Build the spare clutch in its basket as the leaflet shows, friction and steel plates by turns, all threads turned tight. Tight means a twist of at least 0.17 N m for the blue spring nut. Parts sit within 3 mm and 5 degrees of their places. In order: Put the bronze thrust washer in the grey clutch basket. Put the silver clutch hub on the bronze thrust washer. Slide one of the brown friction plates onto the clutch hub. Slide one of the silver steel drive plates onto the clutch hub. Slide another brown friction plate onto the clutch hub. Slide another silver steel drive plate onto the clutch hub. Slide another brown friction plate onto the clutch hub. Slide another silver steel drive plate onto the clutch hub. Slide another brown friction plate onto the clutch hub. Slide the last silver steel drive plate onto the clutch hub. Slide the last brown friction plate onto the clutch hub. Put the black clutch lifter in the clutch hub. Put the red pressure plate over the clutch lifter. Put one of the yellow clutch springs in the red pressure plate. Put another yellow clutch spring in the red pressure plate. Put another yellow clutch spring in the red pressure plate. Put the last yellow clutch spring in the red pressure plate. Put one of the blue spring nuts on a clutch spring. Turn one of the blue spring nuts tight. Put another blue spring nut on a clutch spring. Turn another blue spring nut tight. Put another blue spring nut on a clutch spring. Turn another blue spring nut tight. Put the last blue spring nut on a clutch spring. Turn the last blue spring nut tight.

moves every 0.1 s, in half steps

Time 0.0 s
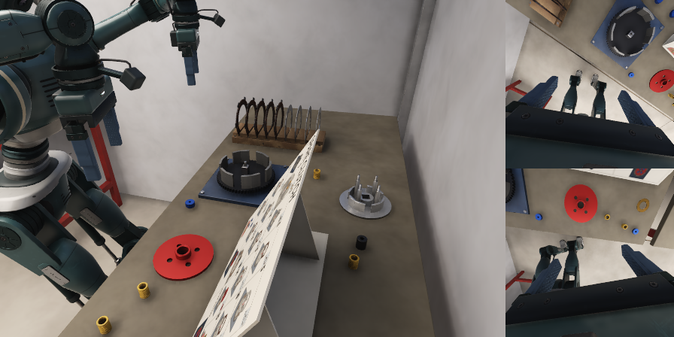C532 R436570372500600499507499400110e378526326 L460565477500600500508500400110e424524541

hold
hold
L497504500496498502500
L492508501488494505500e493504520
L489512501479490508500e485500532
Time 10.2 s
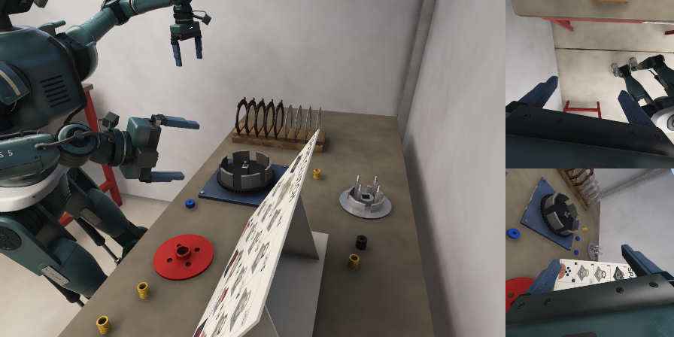C532 R467583402576538553540409508110e371551321 L443573556501600500453500412110e375531585

R516520500536538556500
R506522505533538559500e544512504
R495526509529538561500e546496509 L500500500499500501500e497494500
R484526509524536561500e546486509 Le504500498
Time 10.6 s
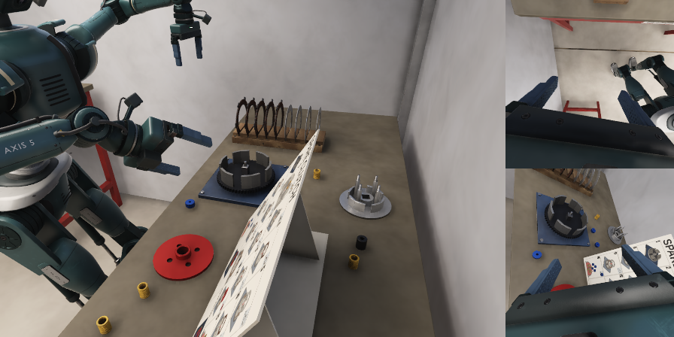C532 R468588403570556545570433475110e380554322 L443573556500600500453500412110e375530585

R472524510520540568500e549484511
R459520510517544574500e555474514 Le500502500
R454512504507538565500e543468514
R449506497499534555500e536468513
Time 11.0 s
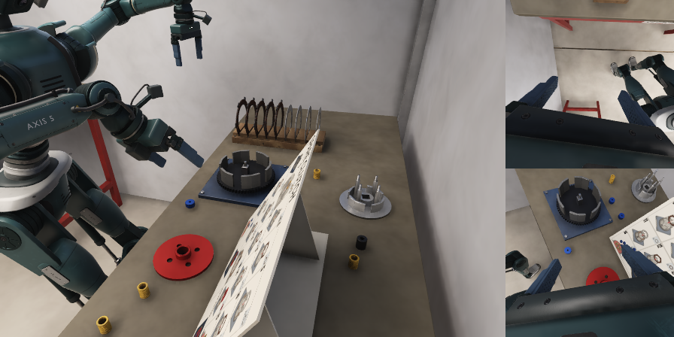C532 R459592405546582534581476447110e389549325 L443573556500600500453500412110e375531585

R444500491495534551500e529466512
R443496486490532547500e525458514
R444490482486530543500e522458514
R446484479484528536500e516460515
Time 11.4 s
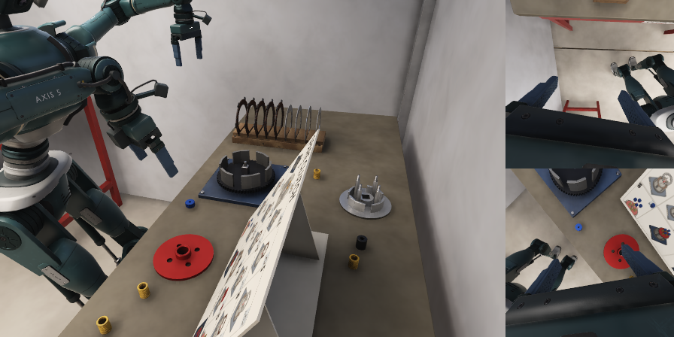C532 R447590402522596519571498430110e395541327 L443573556500600500453500412110e375531585

R450482477483526531500e512464513
R455480479483524528500e509466511
R462480480484520524500e506472508
R468482482487516518500e503476508
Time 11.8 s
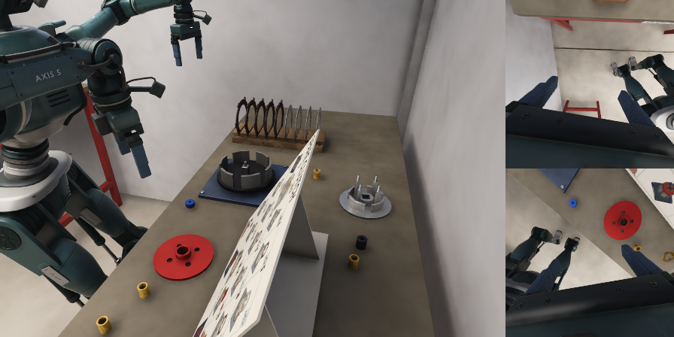C532 R437586397505600505558501419110e396534330 L443573556500600500453500412110e375531585

R475486486489512512500e502480507
R484490491492508509500
R493494496496504504500
R499498499499502501500
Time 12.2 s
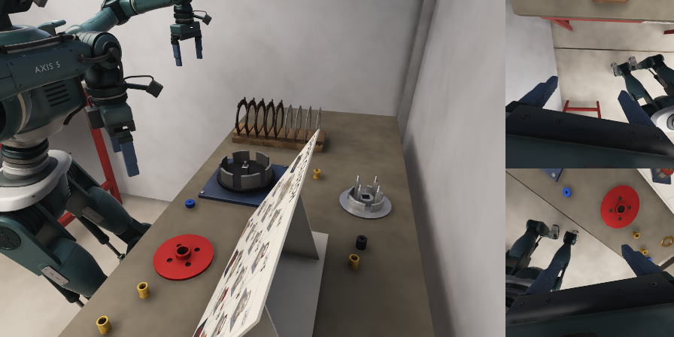C532 R434584395500600500553500415110e397531331 L443573556500600500453500412110e375531585

hold
L500500500
hold
B501501499
B505505492
B511511482
B518518471
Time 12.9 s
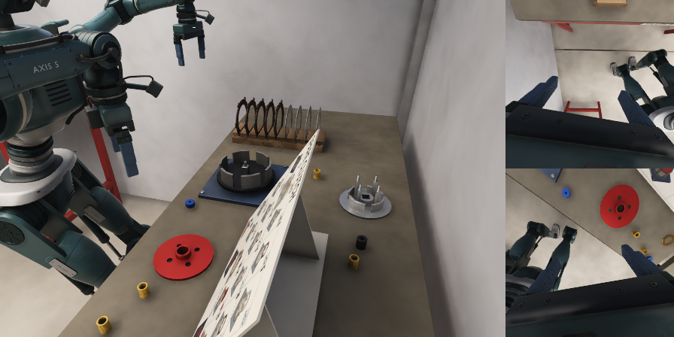C532 R435584395500600500551500414110e396531332 L447572556500600500450500413110e380531587

B525524461
B530528453
B533531448
B535532447
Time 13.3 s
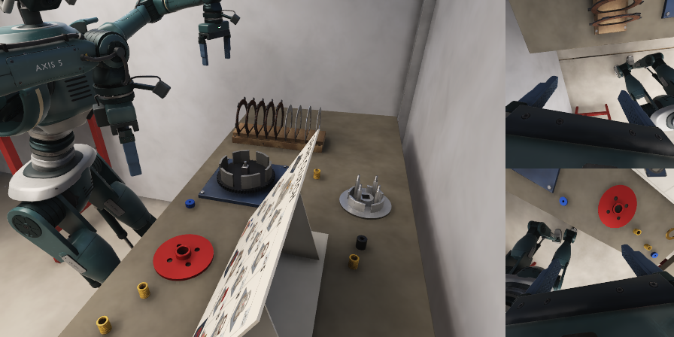C532 R438584397500600500539500408110e390531339 L472573554500600500439500421110e410531593

B534532447
B532530450
B528526456
B523521464
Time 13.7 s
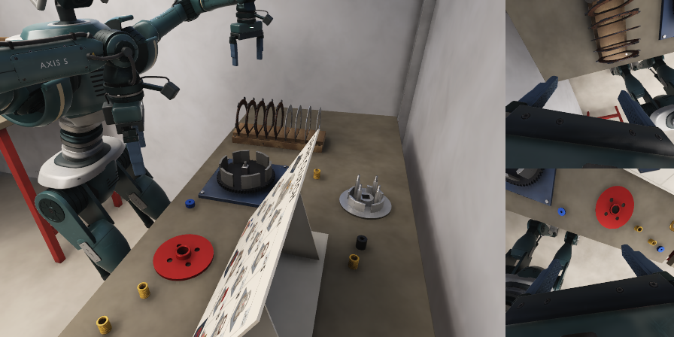C532 R442584398500600500525500403110e386531347 L499573548500600500428499431110e443531596

B517516473
B510509484
hold
hold
